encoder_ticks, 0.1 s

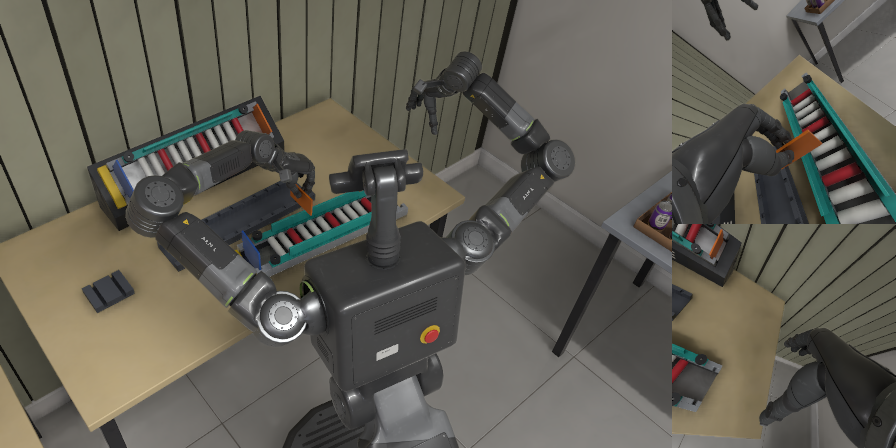R joints 120 71 -72 105 -94 94 -147, 474 -368 267, 0 0 -100, 100 0 0, 96, tips 15 -12 123, 21 106 124, 4 106 125, -13 107 122, -28 104 102. L joints 130 30 -111 102 131 -42 -25, 456 -10 153, 0 -6 -100, -15 99 -6, 0, tips 15 -39 124, 23 -54 125, 6 -54 125, -11 -43 56, -22 -42 51. Torso joints 188. Base. Camera -641 486 1260, 62 -34 -71, -45 -89 3
3410,2860,1227,3241,976,3115,370,96,15,-12,123,21,106,124,4,106,125,-13,107,122,-28,104,102,3523,2394,782,3213,3540,1566,1766,0,15,-39,124,23,-54,125,6,-54,125,-11,-43,56,-22,-42,51,188,0,0,2048

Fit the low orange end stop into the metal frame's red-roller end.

3410,2860,1227,3241,976,3115,371,96,15,-12,123,21,106,124,4,106,125,-13,107,122,-28,104,102,3521,2283,783,3161,3544,1609,1810,0,16,-54,119,22,-47,122,5,-46,121,-11,-43,55,-21,-42,51,188,0,0,2048
